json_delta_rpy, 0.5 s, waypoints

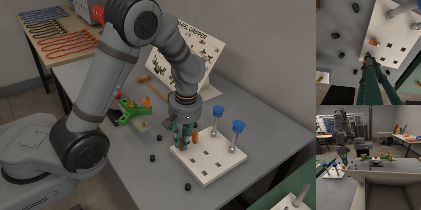R 490 -95 896, 1 0 -100, 86 -51 0, 15. Base. Camera 108 -520 1523, 43 65 -63, 83 -56 0

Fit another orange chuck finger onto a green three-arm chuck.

{"arm": {"position": {"x": -3.9, "y": 4.8, "z": 37.7}, "rotation": {"roll": 0.0, "pitch": 0.0, "yaw": -2.5}, "grip": 0.05}, "base": {"forward": 0.0, "left": 0.1, "turn_left": 0.0}}
